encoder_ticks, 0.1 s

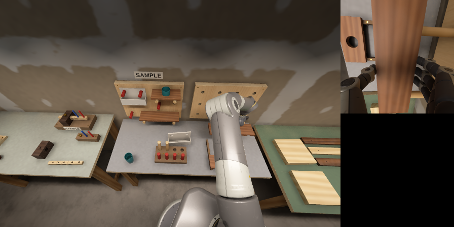R joints -32 69 -48 79 -103 -64 140, 720 46 203, 6 2 -100, 90 44 7, 94, tips 0 -63 176, 30 55 178, 0 55 178, -30 55 178. Torso joints 950. Base. Head 28 50. Camera 7 193 1045, 57 30 -77, 47 -88 0
1678,2839,1500,2952,882,1324,3645,94,0,-63,176,30,55,178,0,55,178,-30,55,178,950,0,0,2048,2366,2618

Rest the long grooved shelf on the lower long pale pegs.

1719,2873,1501,2829,867,1267,3729,79,0,-32,173,30,38,177,0,39,177,-30,40,177,950,0,0,2048,2366,2618
